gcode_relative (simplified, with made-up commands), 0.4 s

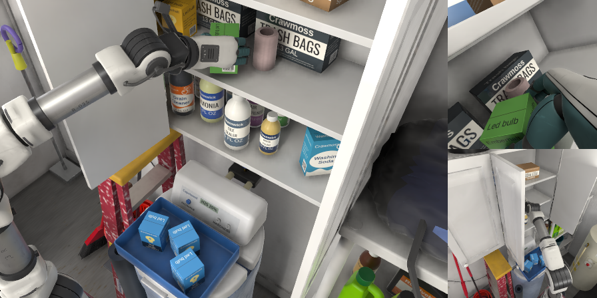R 839 -231 1513, 83 34 -44, 38 -92 0, 61, tips 15 6 125, 21 82 125, 4 83 125, -13 86 122. Camera 168 -639 1991, 59 36 -73, 53 -85 1

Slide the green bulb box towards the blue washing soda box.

G91 G1 X-21.7 Y-69.8 Z0.4 A0.1 B-0.2 C0.3 S46.4
